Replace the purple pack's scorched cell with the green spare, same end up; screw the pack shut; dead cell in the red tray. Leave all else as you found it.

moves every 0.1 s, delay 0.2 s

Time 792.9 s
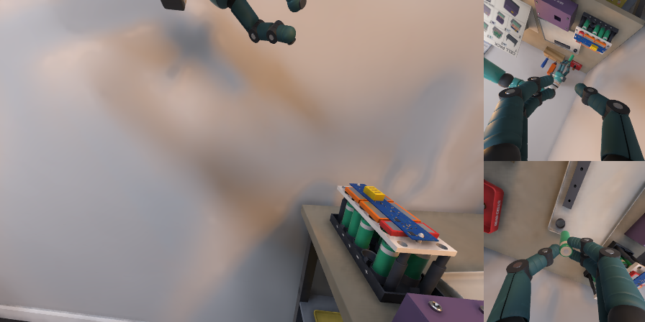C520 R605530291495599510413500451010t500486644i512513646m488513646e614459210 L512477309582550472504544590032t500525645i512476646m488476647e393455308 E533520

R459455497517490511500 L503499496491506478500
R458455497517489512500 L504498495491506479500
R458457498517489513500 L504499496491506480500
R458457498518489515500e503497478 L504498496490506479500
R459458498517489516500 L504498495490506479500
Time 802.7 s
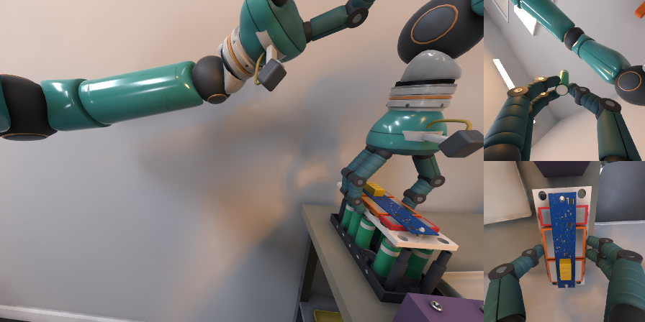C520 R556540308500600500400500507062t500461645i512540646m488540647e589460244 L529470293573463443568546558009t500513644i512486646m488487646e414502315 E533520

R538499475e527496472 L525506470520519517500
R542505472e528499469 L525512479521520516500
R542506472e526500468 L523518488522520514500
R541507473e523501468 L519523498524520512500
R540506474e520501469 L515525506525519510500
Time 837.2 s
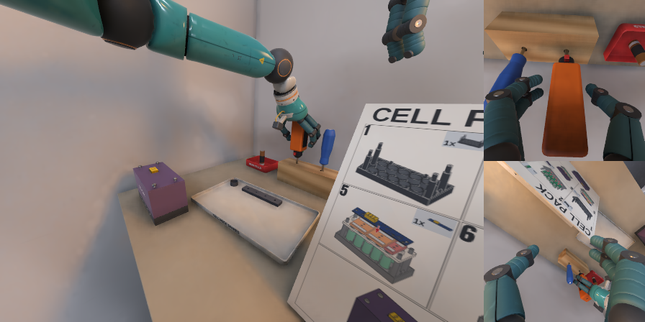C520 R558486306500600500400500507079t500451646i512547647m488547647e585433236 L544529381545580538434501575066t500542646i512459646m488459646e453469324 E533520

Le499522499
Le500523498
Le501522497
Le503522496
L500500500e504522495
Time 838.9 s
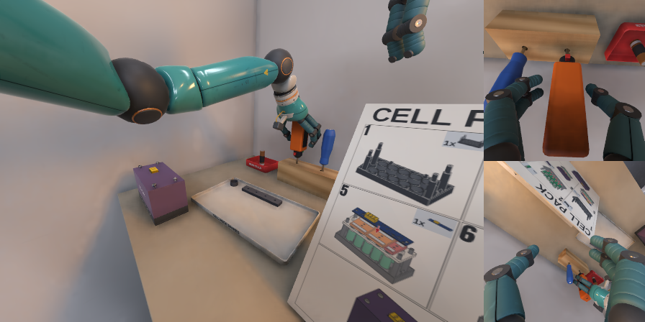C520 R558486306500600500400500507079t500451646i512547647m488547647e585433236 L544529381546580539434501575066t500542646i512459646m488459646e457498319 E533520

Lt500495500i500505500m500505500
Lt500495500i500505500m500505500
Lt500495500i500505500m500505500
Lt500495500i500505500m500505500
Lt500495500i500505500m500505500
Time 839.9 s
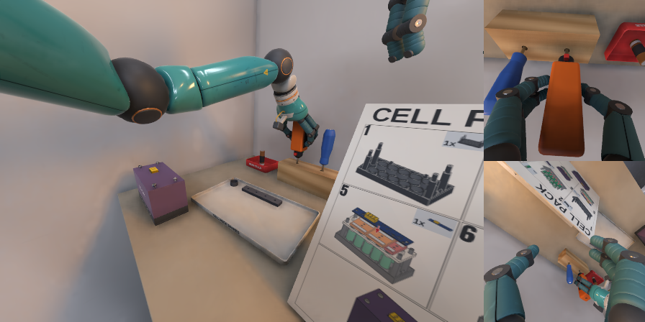C520 R558486306500600500400500507079t500451646i512547647m488547647e585433236 L544529382546580539434501575040t500530646i512473647m488473647e457498319 E533520

Lt500472489i500518494m500517494
L500497500t500467486i500523492m500523492
L500486499t500469487
R497500500501499500500 L500473499i500523492m500523492
R487500503504497500500 L500459500m500524492
R476502506508494500500 L496454498
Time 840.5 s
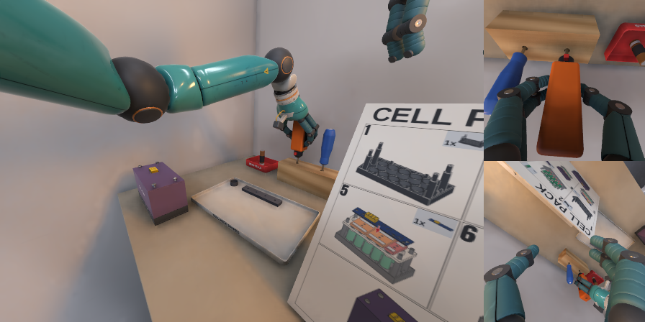C520 R558486306500600500400500507079t500451646i512547647m488547647e585433236 L544528381545581538434501575036t500527645i512474646m488474646e457497319 E533520

R464504510512489501500 L487454493500498500500
R457505512517485503500e501499499 L475460488500495500500
R453506513521482504500e505502497 L461472481500493500500
R454505513523480506500e510507496 L451481476500492501500
R457505512523479508500e513513497 L447486474500491501500
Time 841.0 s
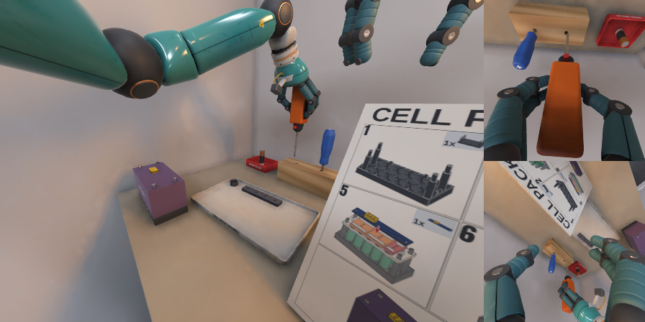C520 R543487310497598518400498491079t500451646i512547647m488547647e585433236 L539505379544580540431502573036t500527645i512474646m488474646e453488322 E533520

R460506512522479510500e515518498 L447488473499490501500e458507498
R462505512522479512500 L447487473499489500500
R463505511521480514500 L446488474499488500500
R463506512519480515500 L446489474500488501500e453487494
R461506513518479516500 L446489473500488501500e447472491
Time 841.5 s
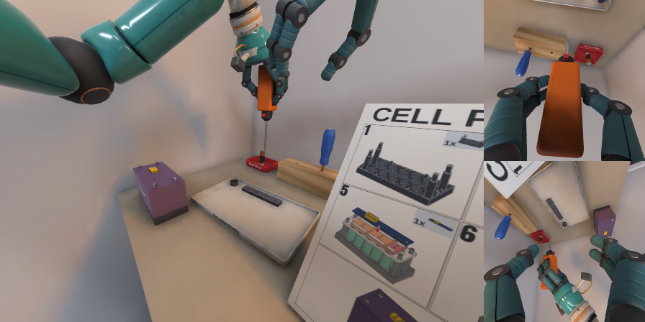C520 R519489317468581550412495452079t500451646i512547647m488547647e591440235 L511496364536580547420501560036t500527645i512474646m488474646e430490322 E533520

R461507513517478518500 L446489473499488501500e447471487
R460508513515479519500 L446489474499489501500e451473483
R458508515514479520500 L446489474499489501500e447468476
R456506516513480521500 L447489474499490500500e448466469
R457505515510483519500 L452490477499492500500
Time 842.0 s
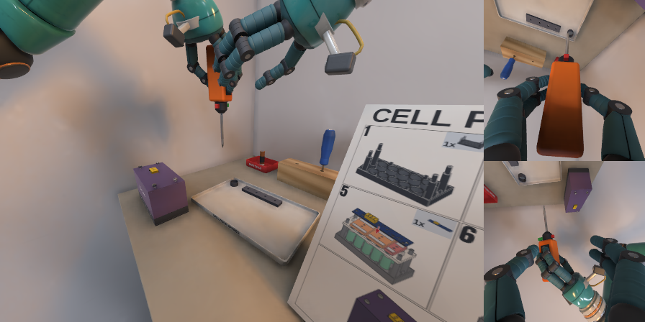C520 R497492324428547550440492421079t500451646i512547647m488547647e592467241 L483490350525580554409500541036t500527645i512474646m488474646e403479316 E533520

R460506513508486516500 L458492479499494500500
R466504511506489512500 L466492483499495500500
R473504509504492508500 L473494487
R484502506502496505500 L484496493499498500500e492509493
R494501502501499502500 L494498497e496499496
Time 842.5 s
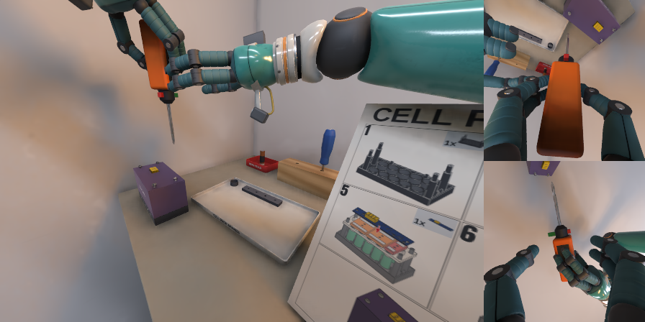C520 R474494331406513530468490406079t500451646i512547647m488547647e568501250 L459485337517581557404500529036t500527645i512474646m488474646e381468300 E533520

hold
L500499500500500501500
hold
hold
hold
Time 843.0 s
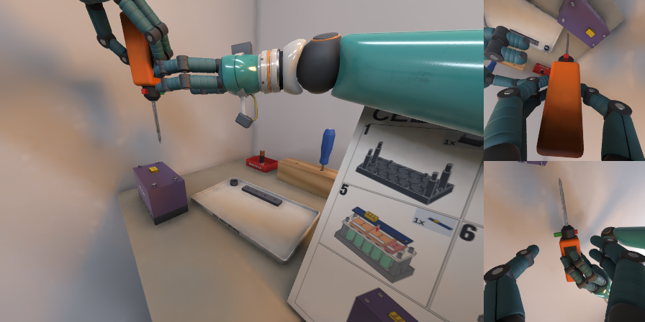C520 R470494332404508527472491404079t500451646i512547647m488547647e562503252 L455484335516581556404500527036t500527645i512474646m488474646e379469298 E533520

R491501501500499500500
R481501503
R475501504500499500500e480492507
R475502506500499500500e478491507
R477501506
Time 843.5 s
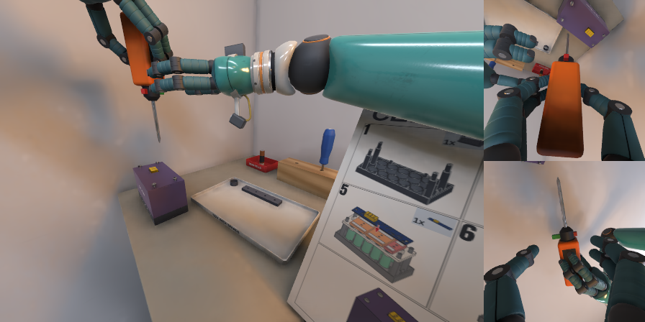C520 R465494333404508526473491404079t500451646i512547647m488547647e556501254 L455484335515581556404499527036t500527645i512474646m488474646e379469297 E533520

R480503505
R488500503
hold
L501499499
hold
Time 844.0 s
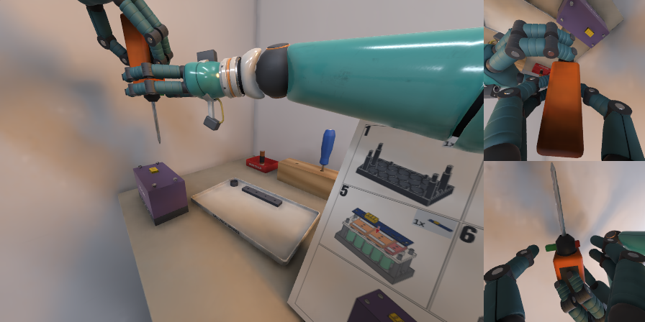C520 R455495335404508525474491404079t500451646i512547647m488547647e548500256 L455484335515581556404499527036t500527645i512474646m488474646e379469297 E533520

Rt500510500m500491500
Rt500518500m500487500
Rt500517500m500487500
R500500500t500515500m500488500
Rt500514499m500490500
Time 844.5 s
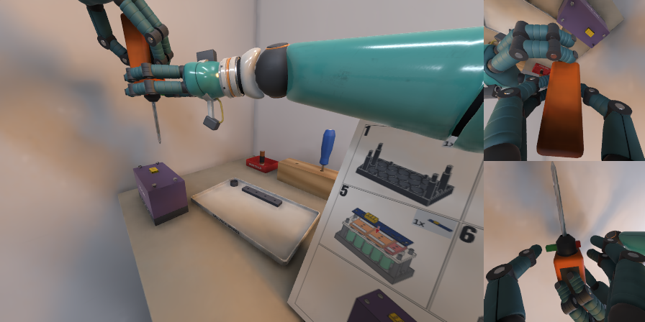C520 R455495335404508525474491404068t500459646i512547647m488541647e548500256 L455484335516581556404500527036t500527645i512474646m488474646e379469297 E533520

Rt500515499m500489500
Rt500516497
Rt500514497m500491499
Rt500514497
Rt500513496
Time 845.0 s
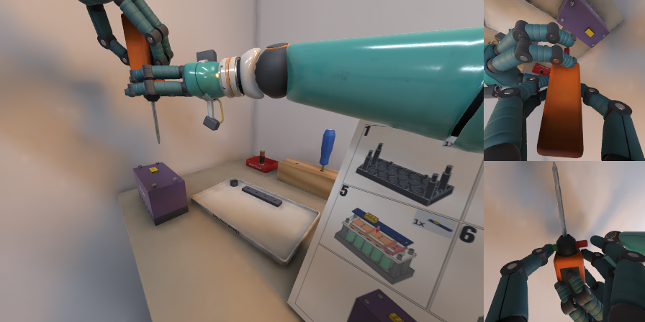C520 R455495335404508525474491404046t500477646i512547647m488533648e548500256 L455484335515581556404499527036t500527645i512474646m488474646e379469297 E533520

Rt500511496
Rt500509495
Rt500507495
Rt500505497m500491499
Rt500502500m500497500
R501500500t500501501i500501500m500502500
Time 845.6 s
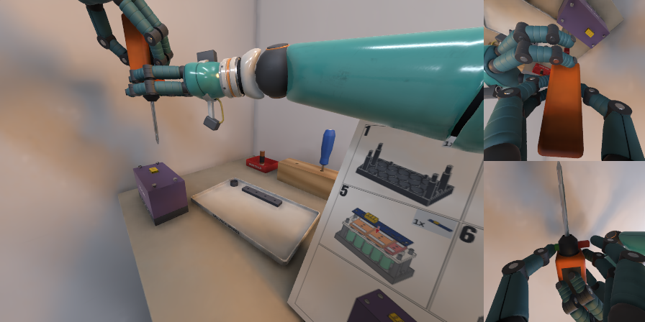C520 R455495335404508525474491404045t500478645i512547647m488534648e548500256 L455484335516581556404500527036t500527645i512474646m488474646e379469297 E533520

Rt500499501i500503500m500503500
R503500499t500498500i500504500m500504500 Lt500470488i500524491m500524491
R510499497t500497500i500505500m500505500
R520498494500500499500t500480499i500511500m500511499
R533496491500501498500t500468498i500517500m500518499
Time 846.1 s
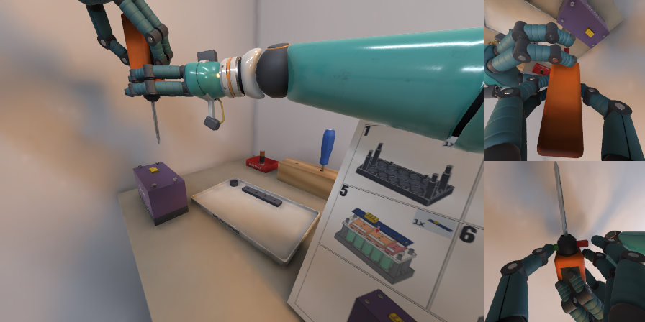C520 R456495335404508525474491404051t500475646i512550647m488537648e550500255 L455484335516581556404500527036t500527645i512474646m488474646e379469297 E533520

R539493489499503496500t500469499i500516501m500521499e543497490 L499499500
R527493490498506491500i500512500m500513499e543482494 L495501505500502500500e497511497
R509496491497509486500t500492500e535465499 L489503512500504499500e493519494
R493519493495512484500t500498500i500500499e522460502 L481506519499508499500e492532492
R486541494494513483500i500497499 L476506524500511499500
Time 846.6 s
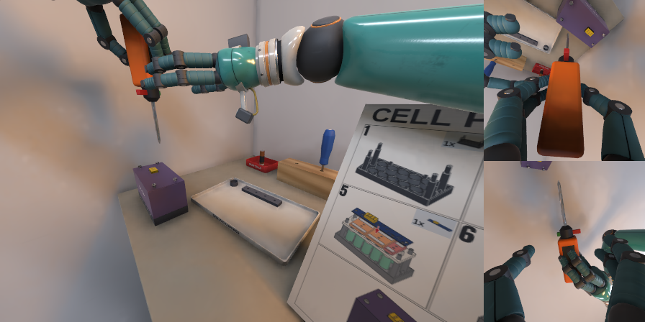C520 R470493331407519531467492406106t500441645i512570647m488558647e569493252 L454485337517581556404500529036t500527645i512474646m488474646e377473296 E533520

R486548495494513484500i500495499 L475508526500513499500
R489542497494512486500i500494500 L476508526500514500500
R489541496493511487500i500494500e479476510 L475508525500515500500
R487548495491512486500i500493500e473503510 L473510528499517499500
R486552496491513485500 L472515530499518499500
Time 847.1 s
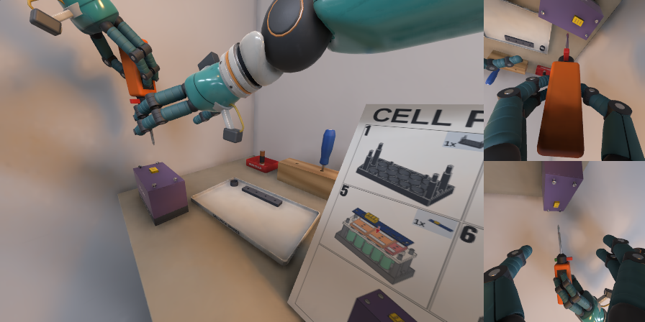C520 R465511328423544546447496415105t500440645i512566646m488559646e569474255 L443488348529581551412501547036t500527645i512474646m488474646e375489292 E533520

R486551497492512487500 L478520525500516499500
R487546497493509490500 L486524516501511500500
R491537497495506493500 L494523506501506500500
R494524497497504496500 L498517501
R497512498499502498500 L500508499500501501500
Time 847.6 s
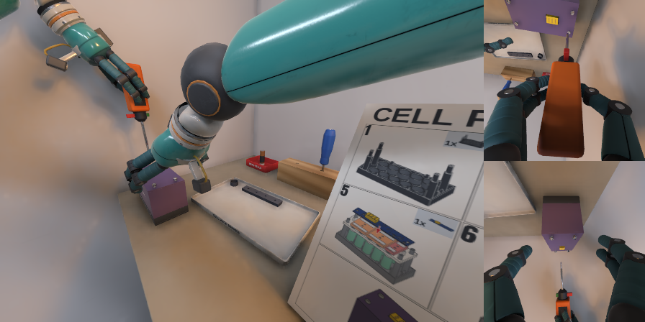C520 R458538325446567550431499428101t500440645i512559646m488559646e553480260 L430498362543581540429504570036t500527645i512474646m488474646e375498289 E533520

hold
hold
hold
R500506505500501500500
R498512510499502500500
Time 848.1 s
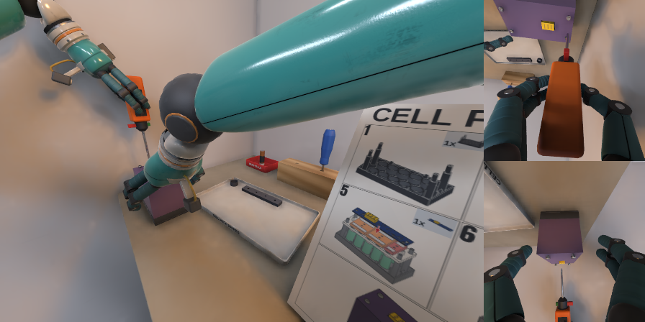C520 R457545325451571551429500430101t500440645i512559646m488559646e549483260 L430503362543581539430503572036t500527645i512474646m488474646e375501287 E533520

R494515511
R492515512500501500500
R491515511
R492512509
R495507505
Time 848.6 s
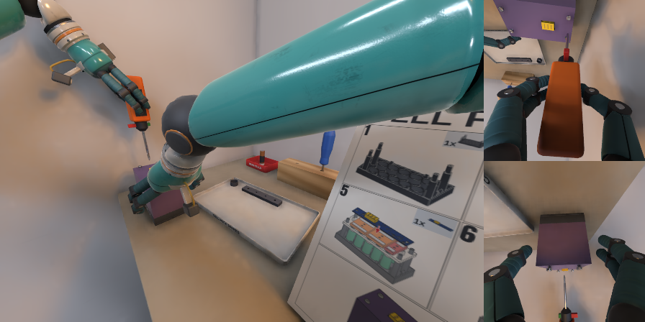C520 R455551330452571551427500432101t500440645i512559646m488559646e543487260 L430503362543581539430503572036t500527645i512474646m488474646e375501287 E533520

hold
hold
hold
Rt500507500i500491500m500491500 L509499506500503500500
Rt500510500i500487500m500487500 L516500512500505500500
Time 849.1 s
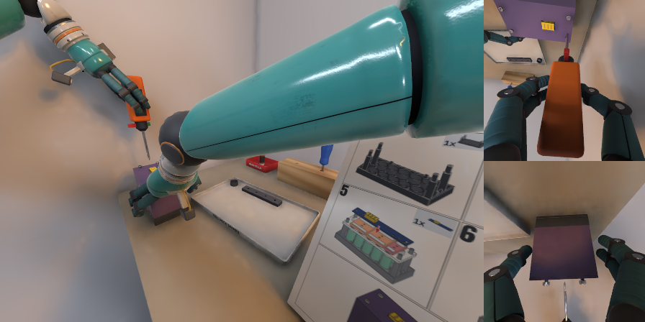C520 R452554332452571551427500432101t500440645i512559646m488559646e538489259 L430503362543581539430503572036t500527645i512474646m488474646e375501287 E533520

Rt500510500i500487500m500487500 L512499510500504500500
Rt500507500i500487500m500487500
Rt500505500i500494500m500495500
Rt500495500i500499500m500499500
Rt500504501i500495500m500495500
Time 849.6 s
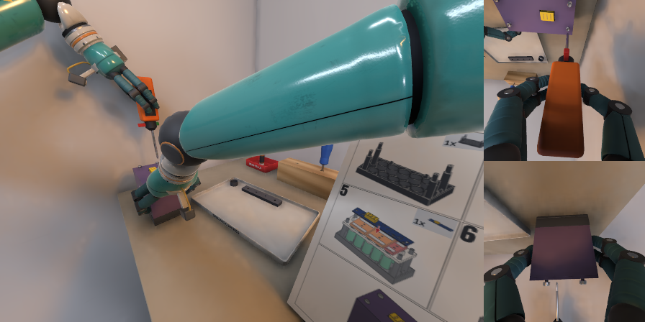C520 R452554332452571551427500432077t500450645i512544646m488544646e538489259 L434503365545581536434503575036t500527645i512474646m488474646e377499291 E533520

Rt500514500i500488499m500488499
Rt500521499i500482498m500482498
Rt500519499
Rt500523497i500478497m500478497
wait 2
L499500499
L499501498
L499502498
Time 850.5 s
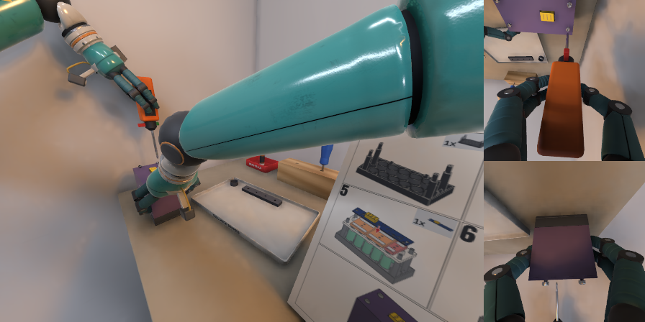C520 R452554332452571551427500432074t500451645i512542646m488542646e538489259 L434503365545581537434503575036t500527645i512474646m488474646e377499291 E533520

L500504499
L500509500
L500514500
L500510500
hold
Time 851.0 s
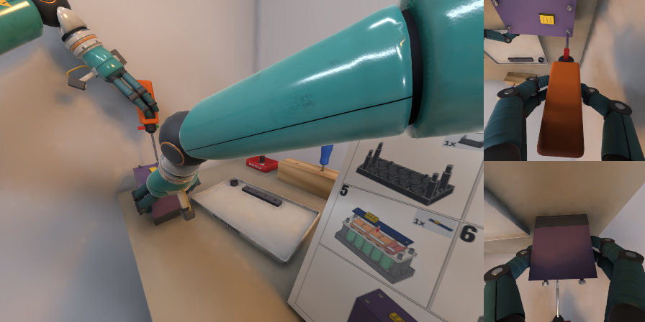C520 R452554332452571551427500432074t500451645i512542646m488542646e538489259 L434506365545581537434503575036t500527645i512474646m488474646e377501289 E533520

L499508500498500501500
hold
hold
hold
hold
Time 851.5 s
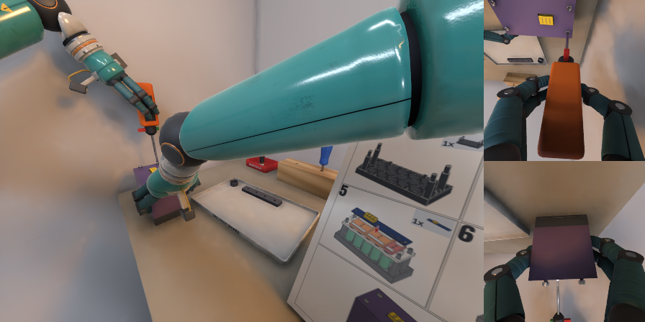C520 R452555332452571551427500432074t500451645i512542646m488542646e538490259 L434506365545581537434503575035t500527645i512474646m488474646e377501290 E533520

L500507500
Lt500471489m500524491
hold
hold
hold
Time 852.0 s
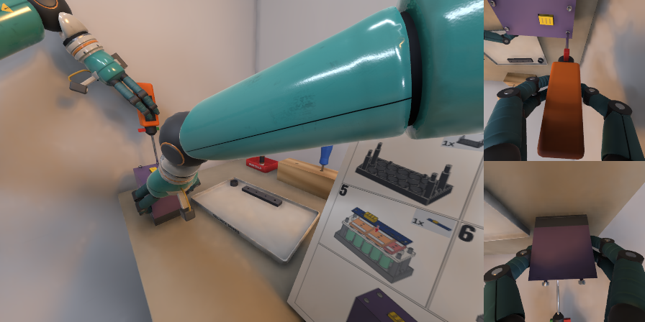C520 R452554332452571551427500432074t500451645i512542646m488542646e538490259 L434506365545581537434503575035t500527645i512474646m488474646e377501290 E533520

hold
hold
hold
hold
hold
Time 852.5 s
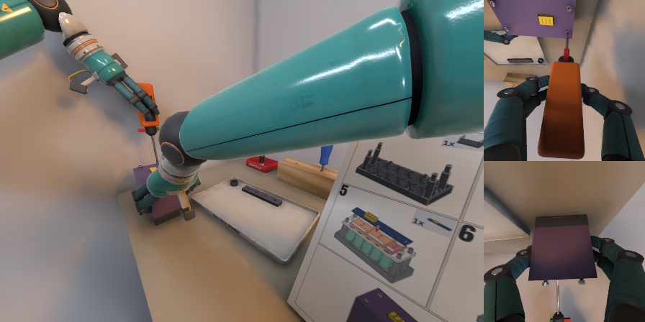C520 R452554332452571551427500432074t500451645i512542646m488542646e538490259 L434506365545581537434503575036t500527645i512474646m488474646e377501290 E533520

hold
hold
hold
hold
hold
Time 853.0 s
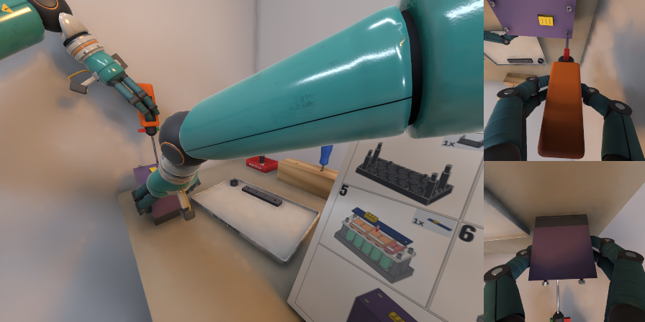C520 R452554332452571551427500432074t500451645i512542646m488542646e538490259 L434507365545581537434503575036t500527645i512474646m488474646e377501290 E533520

hold
hold
hold
hold
hold
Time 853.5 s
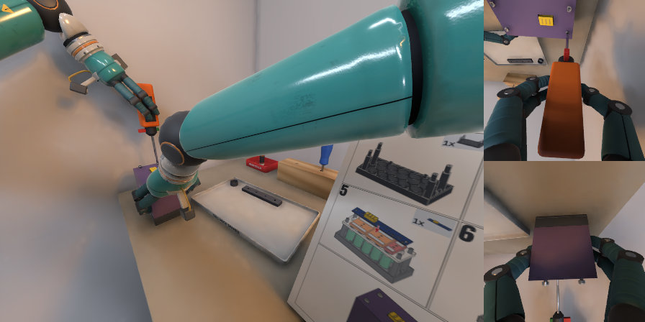C520 R452554332452571551427500432074t500451645i512542646m488542646e538489259 L434507365545581537434503575036t500527645i512474646m488474646e377501290 E533520

hold
hold
hold
hold
hold
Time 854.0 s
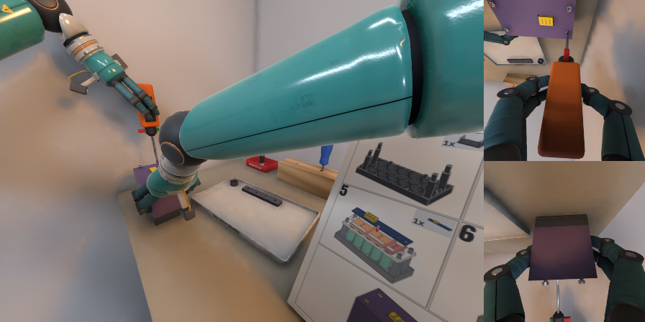C520 R452554332452571551427500432074t500451645i512542646m488542646e538490259 L434507365545581537434503575036t500527645i512474646m488474646e377501290 E533520

hold
hold
hold
hold
hold
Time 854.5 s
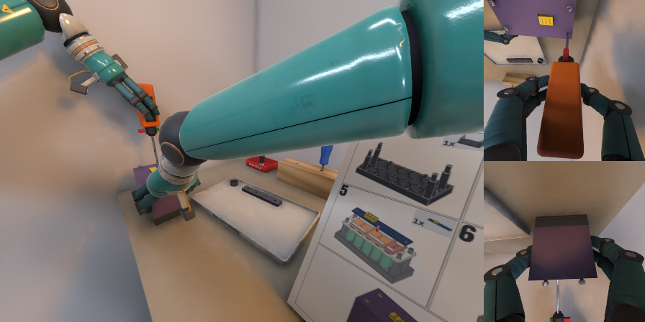C520 R452554332452571551427500432074t500451645i512542646m488542646e538490259 L434507365545581537433503575036t500527645i512474646m488474646e377501289 E533520

hold
hold
hold
hold
hold
